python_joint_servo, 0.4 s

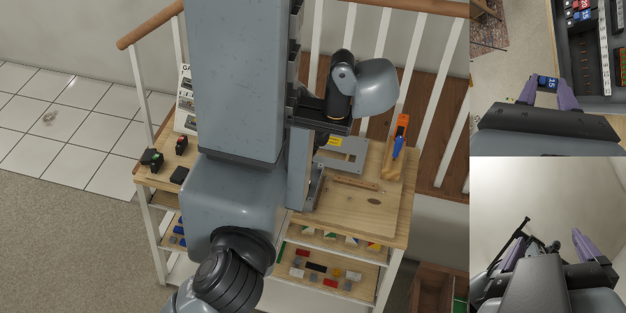R joints -43 23 -21 131 44 72 143, 240 -246 637, 38 0 92, 73 62 -30, 94. L joints -55 55 16 79 -73 -10 36, -41 548 180, -39 -29 -87, 29 86 -41, 39. Torso joints 770. Base. Camera 239 -708 1625, -25 65 -72, 94 33 -3
right.servo_j([-0.753, 0.398, -0.363, 2.280, 0.770, 1.264, 2.490])
right.gripper.move(0.094)
left.servo_j([-0.964, 0.964, 0.274, 1.376, -1.272, -0.180, 0.620])
left.gripper.move(0.039)
torso.move(0.770)
base.move(0.000, 0.000, 0.000)

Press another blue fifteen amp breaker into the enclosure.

left.servo_j([-0.932, 0.979, 0.172, 1.276, -1.283, -0.421, 0.913])
left.gripper.move(0.000)
